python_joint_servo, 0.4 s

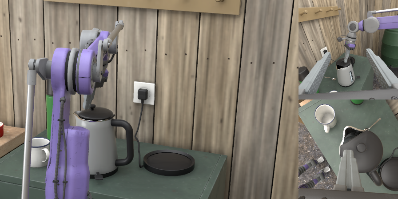R joints -16 10 86 13 69 139, 514 24 239, 22 30 -93, 81 -59 0, 0. L joints 55 -13 83 86 113 83, 323 251 469, 52 -84 -11, -85 -52 -2, 80. Torso joints 324. Camera -879 -630 734, 91 29 -29, 31 -95 3
right.servo_j([-0.272, 0.179, 1.503, 0.230, 1.196, 2.419])
right.gripper.move(0.000)
left.servo_j([0.959, -0.229, 1.454, 1.503, 1.968, 1.449])
left.gripper.move(0.080)
torso.move(0.324)

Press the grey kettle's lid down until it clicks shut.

right.servo_j([-0.271, 0.188, 1.582, 0.230, 1.200, 2.419])
left.servo_j([0.957, -0.227, 1.455, 1.503, 1.966, 1.449])
